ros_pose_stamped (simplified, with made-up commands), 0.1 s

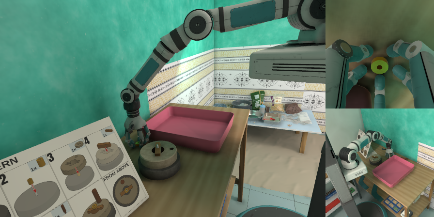R 635 350 17, 0 0 -100, 98 -20 0, 44, tips 0 -30 147, 29 -9 147, 18 25 146, -17 24 146, -29 -9 146. Base. Camera -72 804 489, 69 -63 -34, -70 -71 -10
pose: {position: {x: 0.6349, y: 0.3503, z: 0.0175}, orientation: {x: -0.776, y: -0.631, z: 0.001, w: 0.001}}
gripper: {position: 0.0445}
thumb: {thumb_x: 0.0000, thumb_y: -0.0302, thumb_z: 0.1470}
index: {index_x: 0.0290, index_y: -0.0091, index_z: 0.1469}
middle: {middle_x: 0.0177, middle_y: 0.0249, middle_z: 0.1465}
ring: {ring_x: -0.0175, ring_y: 0.0244, ring_z: 0.1465}
little: {little_x: -0.0286, little_y: -0.0093, little_z: 0.1464}
base: {forward: 0.0000, left: 0.0000, turn_left: 0.000}

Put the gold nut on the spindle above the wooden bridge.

pose: {position: {x: 0.6350, y: 0.3502, z: 0.0174}, orientation: {x: -0.776, y: -0.630, z: 0.001, w: 0.001}}
gripper: {position: 0.0407}
thumb: {thumb_x: 0.0000, thumb_y: -0.0262, thumb_z: 0.1460}
index: {index_x: 0.0250, index_y: -0.0082, index_z: 0.1459}
middle: {middle_x: 0.0167, middle_y: 0.0228, middle_z: 0.1465}
ring: {ring_x: -0.0155, ring_y: 0.0224, ring_z: 0.1465}
little: {little_x: -0.0266, little_y: -0.0083, little_z: 0.1464}
base: {forward: 0.0001, left: 0.0002, turn_left: 0.000}
